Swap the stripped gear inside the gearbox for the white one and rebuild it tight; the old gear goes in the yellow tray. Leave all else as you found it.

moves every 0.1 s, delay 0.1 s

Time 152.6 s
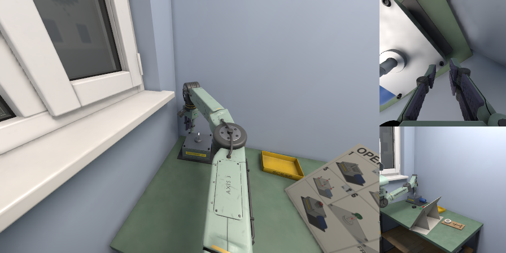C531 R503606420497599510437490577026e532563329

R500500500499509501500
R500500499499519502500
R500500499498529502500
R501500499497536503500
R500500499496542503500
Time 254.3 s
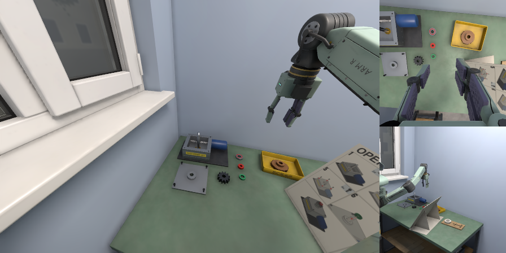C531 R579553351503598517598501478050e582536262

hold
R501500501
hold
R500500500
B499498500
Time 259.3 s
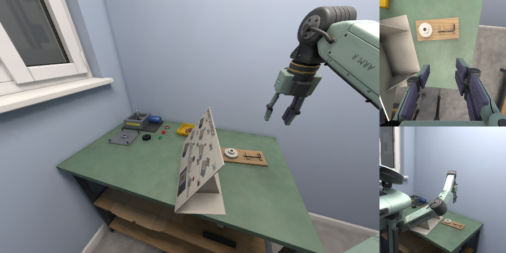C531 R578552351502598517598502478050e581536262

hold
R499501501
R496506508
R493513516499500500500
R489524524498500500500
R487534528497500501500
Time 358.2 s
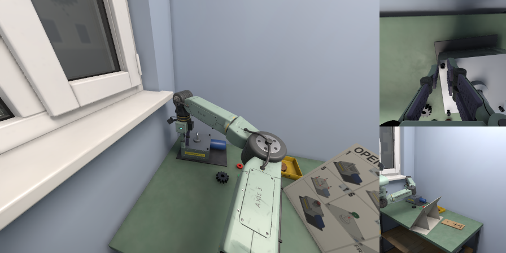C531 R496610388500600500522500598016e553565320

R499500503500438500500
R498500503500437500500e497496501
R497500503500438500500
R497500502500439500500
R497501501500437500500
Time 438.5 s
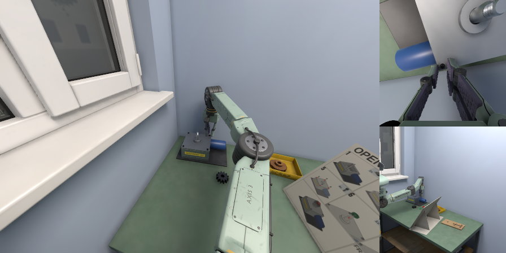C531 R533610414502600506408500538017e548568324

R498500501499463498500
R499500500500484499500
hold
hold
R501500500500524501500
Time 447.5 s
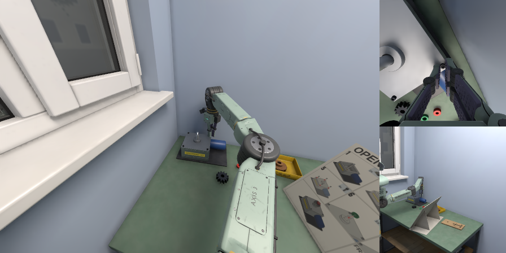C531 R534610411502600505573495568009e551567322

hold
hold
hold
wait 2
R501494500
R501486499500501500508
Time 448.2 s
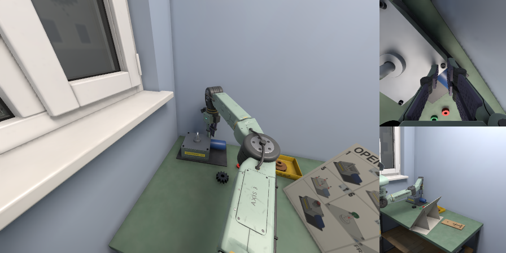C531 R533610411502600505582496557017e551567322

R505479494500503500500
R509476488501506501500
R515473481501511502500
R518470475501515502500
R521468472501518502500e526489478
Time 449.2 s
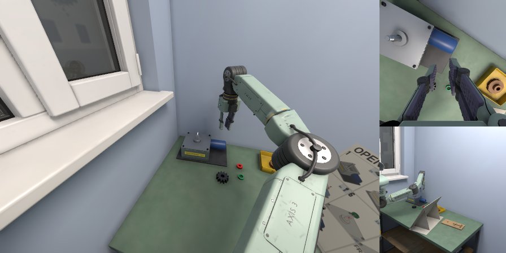C531 R547586393499600508597499523025e568556305

R524472469501519503500
R524473469501518502500
R523474468501518502500
R524474468502518501500
R524474468502518501500
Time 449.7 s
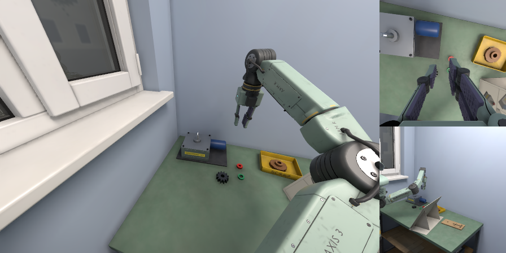C531 R560570375498599512599503486025e578549288

R524474468502518502500
R524475468501517502500
R525476468501517501500
R523479470501515500500
R520484474501511500500
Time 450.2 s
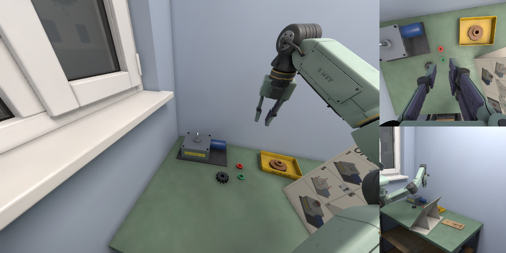C531 R573556358501599516590507456025e583543272

R511491485
R504497494
R500500500500500500500
hold
hold
B499498500
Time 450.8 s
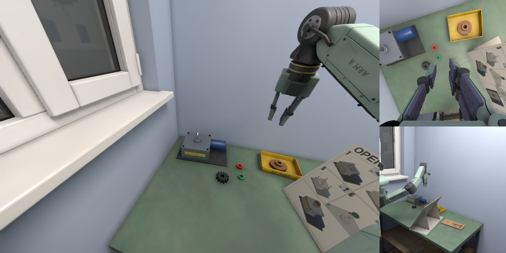C531 R578552351502598517585507448025e584541265

B498495500
B497492500
B497488500
B496485500
B494481500
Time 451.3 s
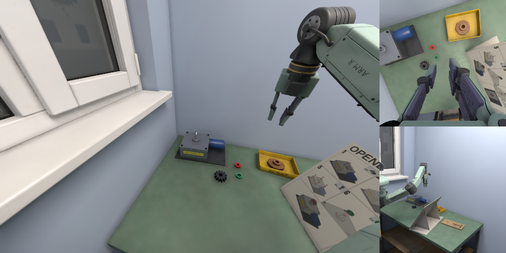C531 R578552351502598517585507448025e584541265

B493478500
B492475500
B491473499
B490470499
B489467500
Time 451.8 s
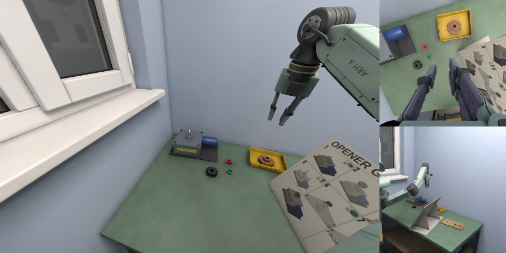C531 R578552351502598517585507448025e585541264

B489465500
B488462500
B487461499
B486458500
B486456500
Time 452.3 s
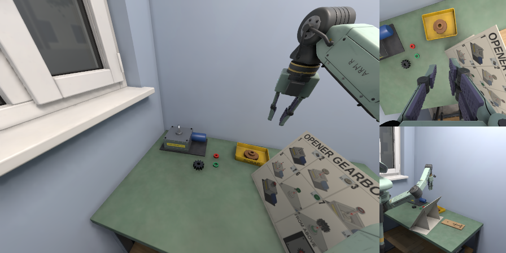C531 R578552351502598517585507448025e584541265

B486455500
B486454499
B485455499
B485454500
B485453500
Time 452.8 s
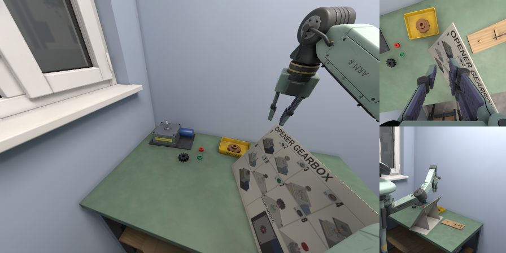C531 R578552351502598517585507448025e584541265

B485453500
B484453499
B485453499
B485454499
B486455500
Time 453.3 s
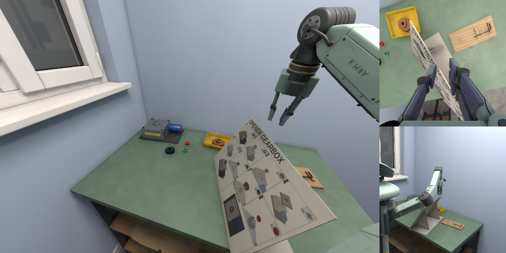C531 R578552351502598517585507448025e584541265

B486457500
R499500500 B487458500
B487460500
B488462500
B488463500
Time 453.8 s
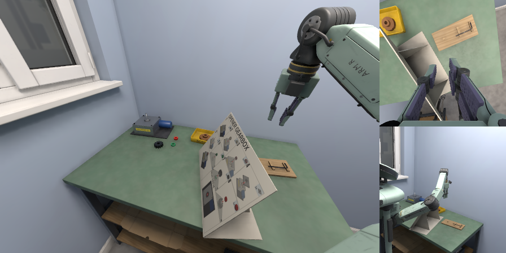C531 R578552351502598517585507448025e585541264

B489467499
B490469499
B491472500
B492475500
B493477500
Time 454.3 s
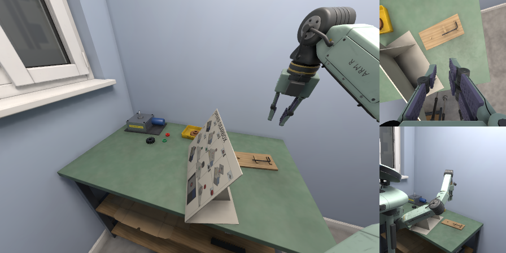C531 R578552351502598517585507448025e584541265

B494480500
B495484500
B495488500
B497491500
B498494500
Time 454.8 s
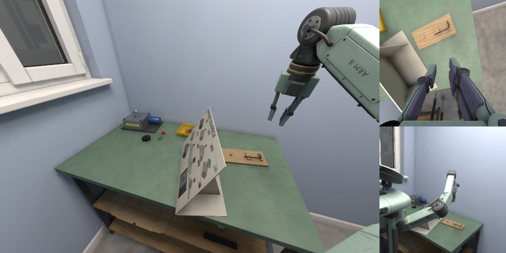C531 R578552351502598517585507448025e584541265

hold
hold
hold
R502508505500503501500
R505518511501507503500
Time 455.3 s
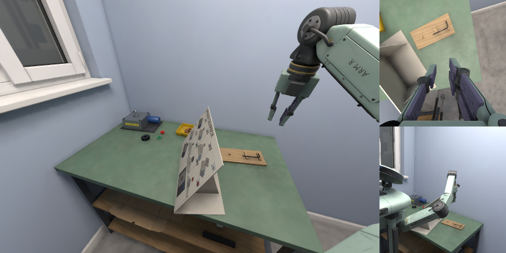C531 R578552351502598517585507448025e584541265

R506531516502513505500
R507540518503518507500
R507545517504522509500
R507548518505524509500
R507548518506524508500
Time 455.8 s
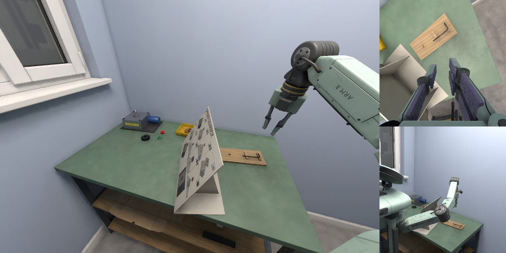C531 R581568359497598521567518428025e588550266

R507550518507525508500
R508549518508525507500
R507548518509524506500
R507548518509525506500e509531490
R507549518510525505500
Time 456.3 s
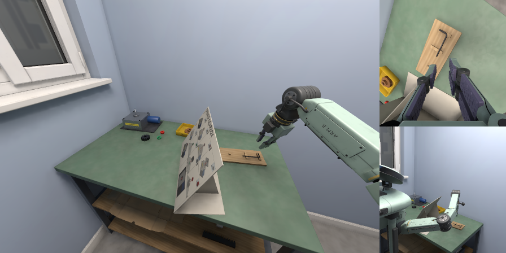C531 R584592367496594533532532411025e594564261

R507546517510524504500
R506541516509521503500
R505534514507516502500
R503526511504510500500
R502514506502505500500
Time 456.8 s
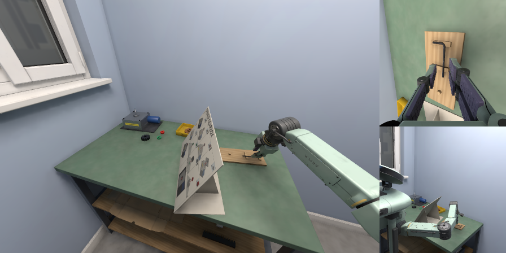C531 R588615376505588547491548412025e596577259

hold
hold
hold
R502504502500498499490
R504508504500497499500
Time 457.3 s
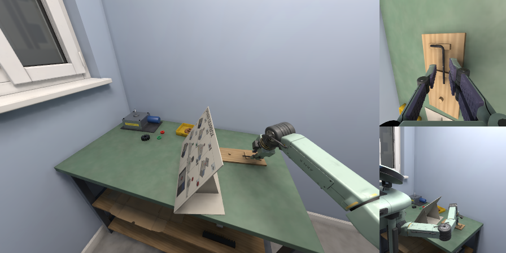C531 R589620378508587549485550415024e596578259

R504512506
R503512507
R502511506
R501508505
R501505503
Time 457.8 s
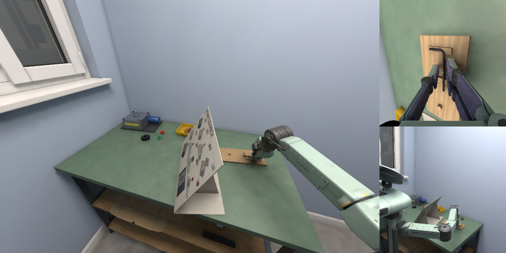C531 R590625381507587549488550414014e596581262

hold
hold
R500500500500500500486
hold
R500501500
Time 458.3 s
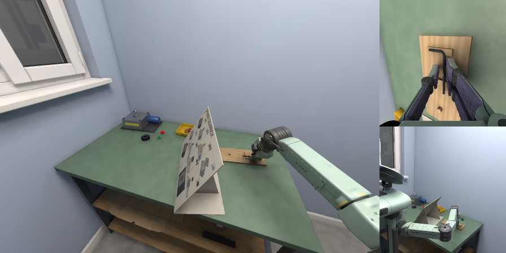C531 R590627382507587549488550414012e596582262

hold
hold
hold
hold
hold
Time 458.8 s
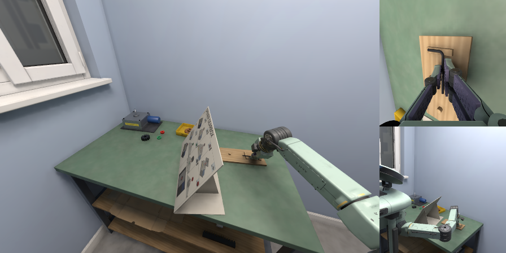C531 R590627382508587549488550414005e596582262

R499492500
R498482499500499500500
R495470495498494499500
R491464491495487499500
R486458487493480498500
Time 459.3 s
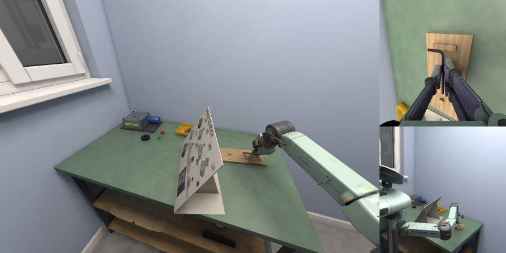C531 R589618381506587548493549413005e596579262

R483455483492476497500
R481452481491474496500
R480453480491474495500
R479452479492473494500
R479454479493473493500
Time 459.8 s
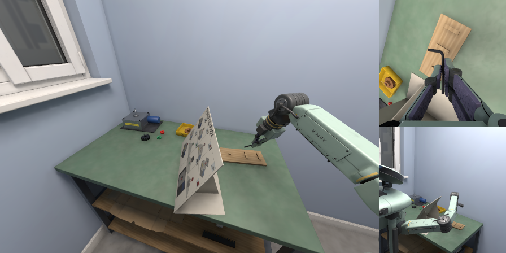C531 R580595371494594535535535413005e594566264

R479454479493473493500
R479455479494474492500
R478455478495475492500
R477454477495474491500e489477506
R477457477496475491500
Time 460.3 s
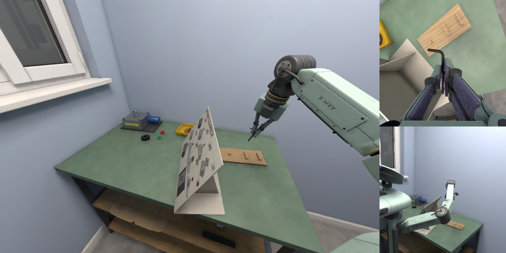C531 R570573361494597523572521433005e589552266

R477458477497475491500
R478463477498479492500
R481471481499485495500
R488484488499492497500
R496495496
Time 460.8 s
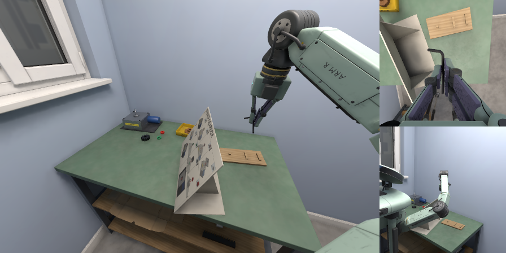C531 R558552349500598518594506467005e584542267

hold
hold
hold
B500501500
B501504500
B503508500
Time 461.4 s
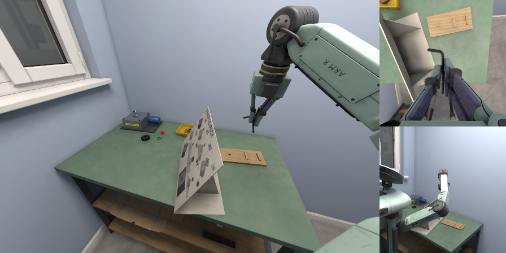C531 R557552349500598517594505467005e583541267

B504512500
B505516500
B506519500
B507522500
B508524501
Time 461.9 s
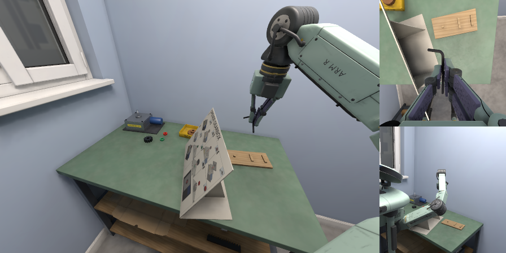C531 R557552349500598517594505467005e583541267

B509527501
B510530501
B511533500
B512536500
B512538500
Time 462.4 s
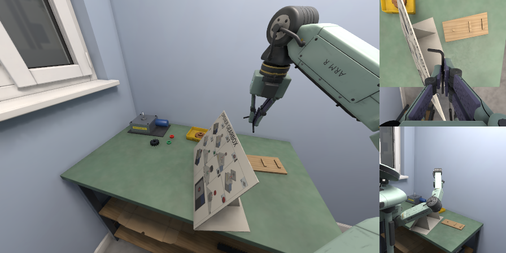C531 R557552349500598517594505467005e585541266

B512540501
B513541501
B514543501
B515544500
B515545500
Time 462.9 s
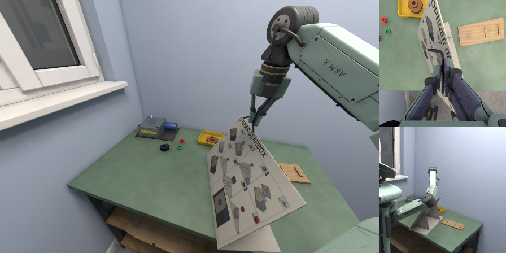C531 R557552349500598517594505467005e585541265

B515546500
B515547501
B515547501
B515547501
B515546501
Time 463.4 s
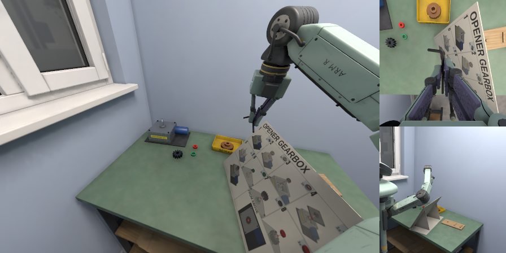C531 R557552349500598517594505467005e585541265

B515546501
B515545500
B514545500
B514543501
B513542501
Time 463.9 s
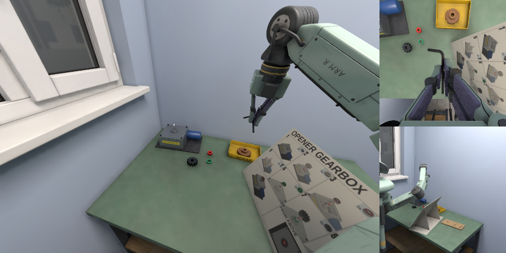C531 R557552349500598517594505467005e583541267

B513541500
B512539500
B512536501
B511534501
R500500500 B510531500
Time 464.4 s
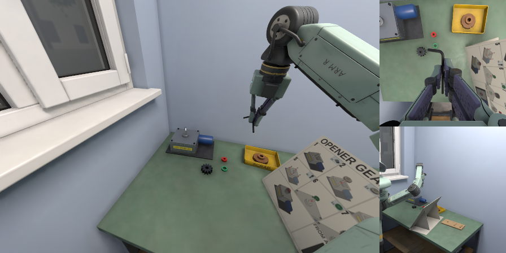C531 R557552349500598517594505467005e585541266

B510529500
B509526500
B507523501
B506519500
B505516500
